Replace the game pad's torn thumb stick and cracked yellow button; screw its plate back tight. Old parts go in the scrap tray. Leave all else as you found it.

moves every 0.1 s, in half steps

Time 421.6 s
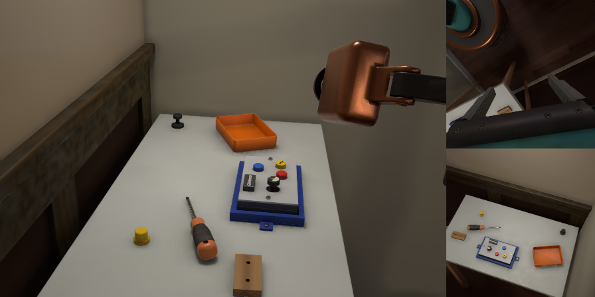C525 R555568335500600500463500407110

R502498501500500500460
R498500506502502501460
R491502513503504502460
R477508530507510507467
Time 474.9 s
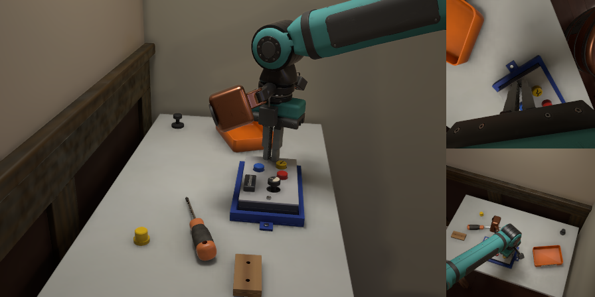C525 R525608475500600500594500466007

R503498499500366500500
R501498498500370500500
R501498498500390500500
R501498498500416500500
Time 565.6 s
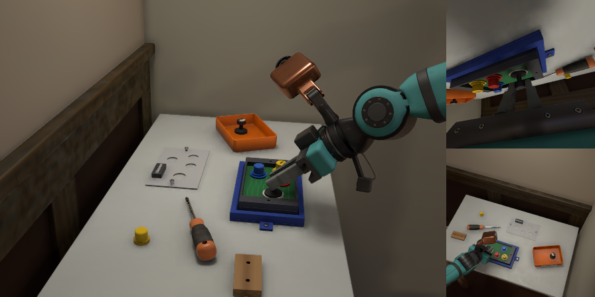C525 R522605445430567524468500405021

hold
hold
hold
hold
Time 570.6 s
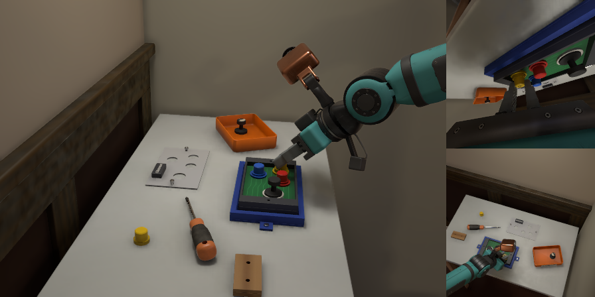C525 R528606469440572534450500413018

R500492500
hold
hold
hold
R501486498
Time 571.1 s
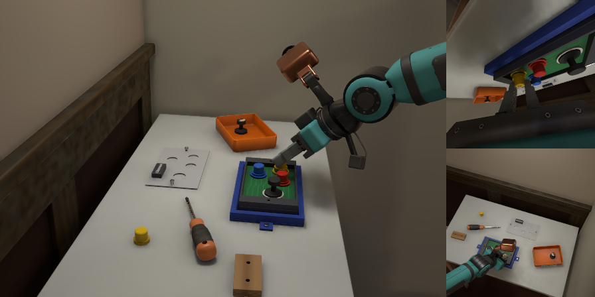C525 R528606469440572534450500413018

R501476503500502500500
R496466524500510500500
R488468550500520500500
R480476580500530500500
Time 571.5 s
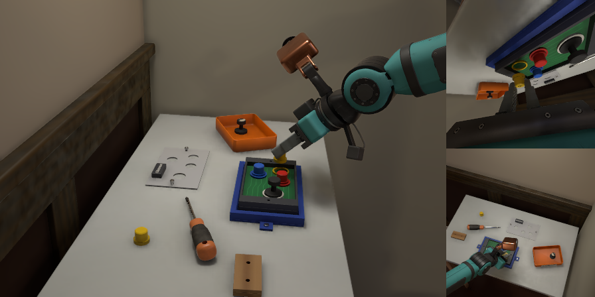C525 R527601472442572537446499416018

R476484597503538499500
R474488606503542499500
R473488607503544499500
R472488609502544501500
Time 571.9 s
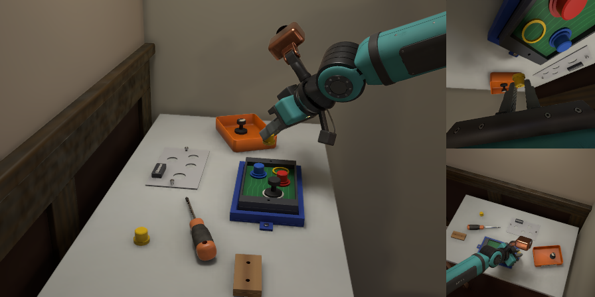C525 R522599490452573550428500431018

R472490609502544501500
R472490609502542501500
R474492606501542498500
R476498597501540498500
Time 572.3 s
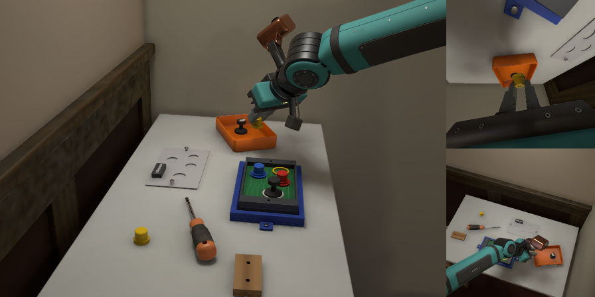C525 R517598509466573560412500452018

R480506583501534498500
R485514558502524501500
R493518532
R498514511502506501500
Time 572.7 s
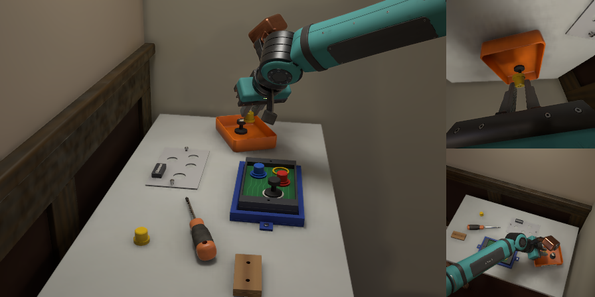C525 R514601521477573565406500467018

hold
hold
hold
R502510497
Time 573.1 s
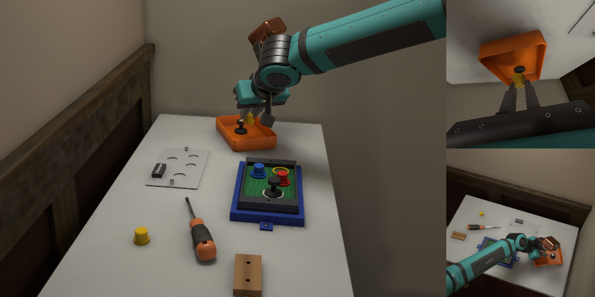C525 R514602522478572566405500468018

R501524498
R501544498
R501554498
R502548497
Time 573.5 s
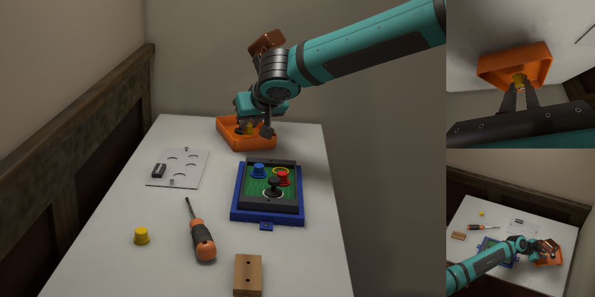C525 R514610522478572565405500468018

R501532498
R501512498
R501504498500500500515
hold
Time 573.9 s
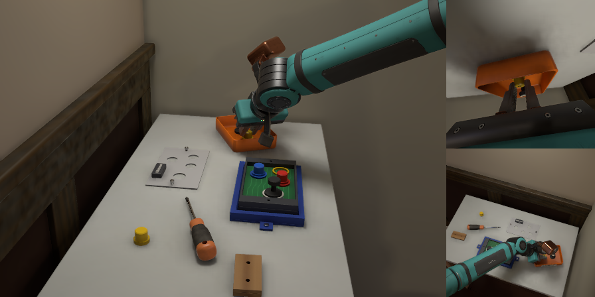C525 R514613522478572565405500468028

hold
hold
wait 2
R501484498
R501470496500498500500
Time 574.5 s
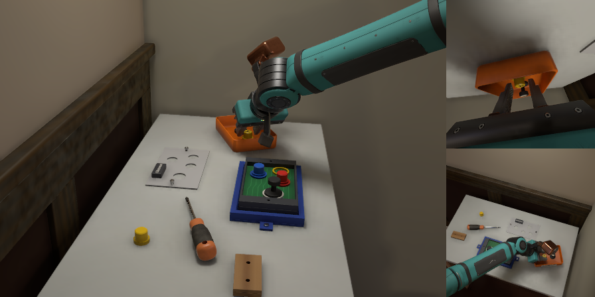C525 R514612522478572565405500468033

R496446485500496500500
R490434469500490500500
R476440438502482501500
R466460412502474501500
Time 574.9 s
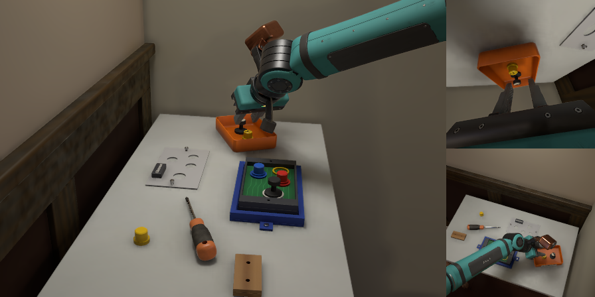C525 R511602515473572564408500461033

R456484390502468501500
R453496384500466500500
R451504380500464500500
R451504380499464502500
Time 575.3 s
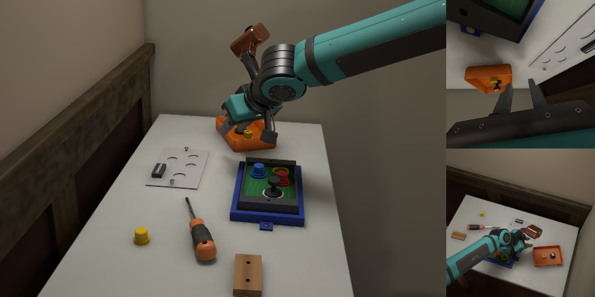C525 R503602495461572558418501443033

R451506380499464502500
R451506380499464502500
R451506380499464502500
R452506381499464502500
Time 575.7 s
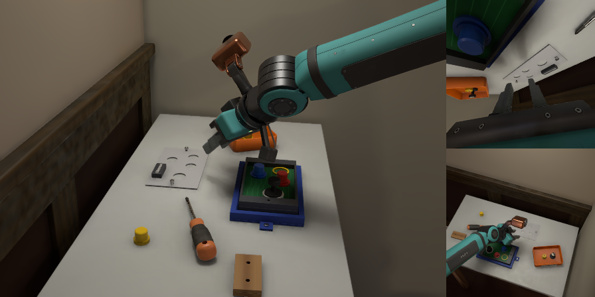C525 R494603474449571548432500427033

R452506381499464502500
R452506381499464502500
R453506379499464502500
R452506378499464502500
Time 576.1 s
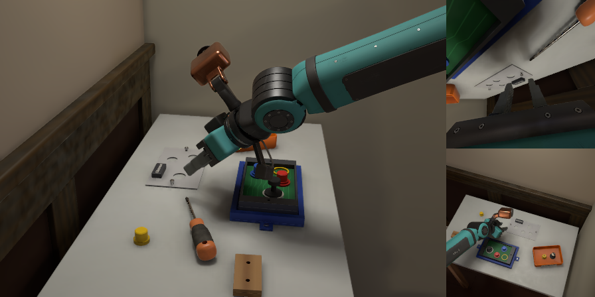C525 R486604453440571536449500414033

R452506378499464502500
R451506380499464502500
R452506381499464502500
R452506381501466503500
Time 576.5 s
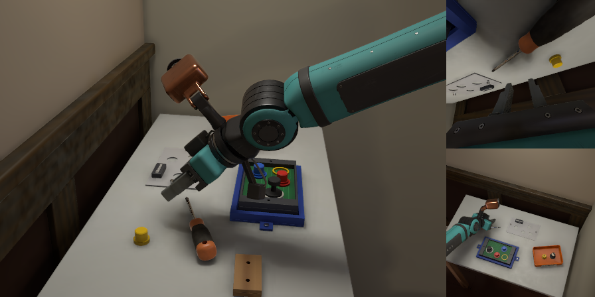C525 R477606432433571522468500405033

R457508389500468500500
R462508402500472500500
R473510429499478502500
R482510454499486502500
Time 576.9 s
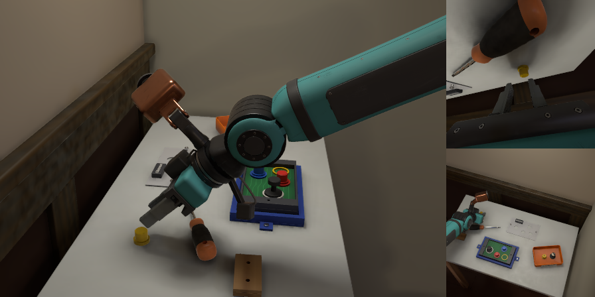C525 R471607416430570512484501401033

R493506478499492502500
hold
R501498498
hold
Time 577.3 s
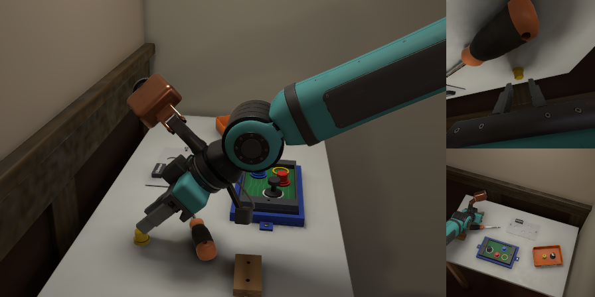C525 R470608415430570510486500401033

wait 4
R502498501
hold
hold
R498502503
R493508503
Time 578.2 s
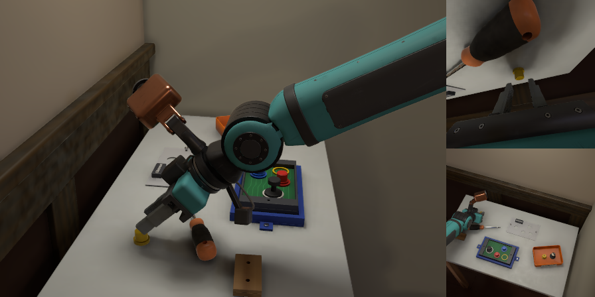C525 R470609415430570510486500401033

R487516505
R483520503
R486518503
R492514502
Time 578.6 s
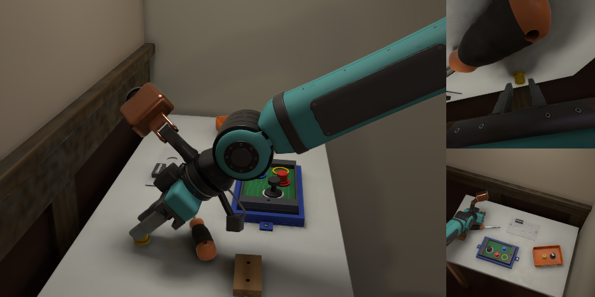C525 R467613416430570510486500401033

R499508502
R502502501
hold
hold
R502496501500500500467
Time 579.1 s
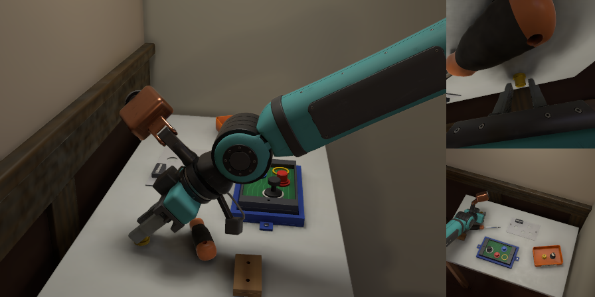C525 R467614416430570510486500401033

hold
hold
hold
hold
hold
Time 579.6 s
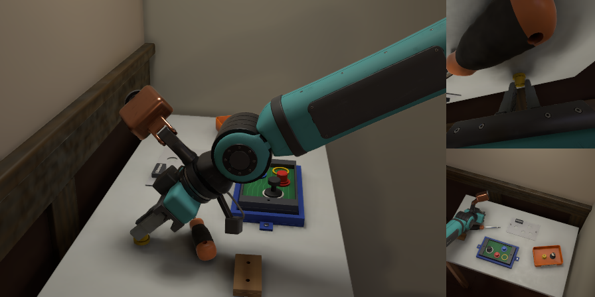C525 R466613416430570510486500401018

R503484499
R507470504
R524450518500504500500
R546442539500508500500
